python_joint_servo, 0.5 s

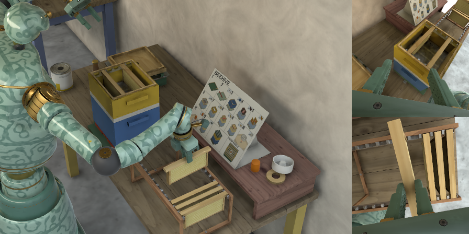R joints 57 78 -41 95 115 -107 43, 482 -504 284, 16 1 -99, 7 -100 0, 16. L joints 86 78 -54 118 135 -74 0, 476 249 458, 38 -66 -64, -87 -50 0, 62. Torso joints 271. Base. Camera -294 -1726 1664, 39 66 -64, 86 -51 0
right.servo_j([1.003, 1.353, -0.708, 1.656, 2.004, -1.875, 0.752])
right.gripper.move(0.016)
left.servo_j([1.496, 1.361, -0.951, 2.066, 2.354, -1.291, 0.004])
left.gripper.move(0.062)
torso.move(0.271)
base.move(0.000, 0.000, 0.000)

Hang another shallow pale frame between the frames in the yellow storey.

right.servo_j([1.276, 1.195, -0.784, 1.834, 2.258, -2.235, 0.968])
right.gripper.move(0.000)
